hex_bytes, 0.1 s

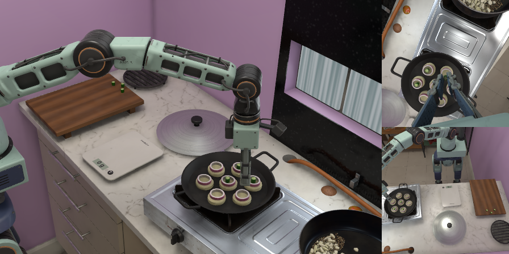R 155 903 1075, 6 100 0, -10 1 -99, 12. Base. Camera 1101, 1 57 82, 100 -2 0

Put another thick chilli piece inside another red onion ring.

800806805800800800E9E800800800
